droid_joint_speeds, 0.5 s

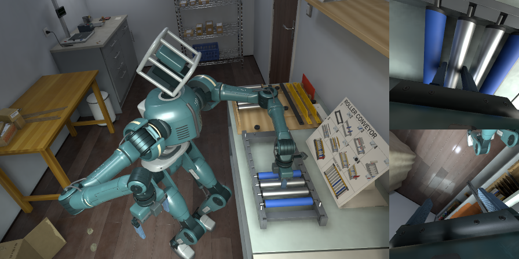R joints 137 100 -112 126 -81 114 -150, 278 -420 202, 0 0 -100, 0 100 0, 110. L joints 89 19 -98 75 -90 82 92, 534 78 55, 1 1 -100, 59 -81 0, 34. Torso joints 339. Base. Camera 770 -695 972, -53 59 -61, 79 60 -12

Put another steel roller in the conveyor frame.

[0.00, 0.00, 0.00, 0.00, 0.00, 0.00, 0.00, 0.00, 0.06, 0.01, 0.03, 0.02, 0.04, 0.06, 0.00, 0.65, 0.000, 0.000, 0.000, 0.000]
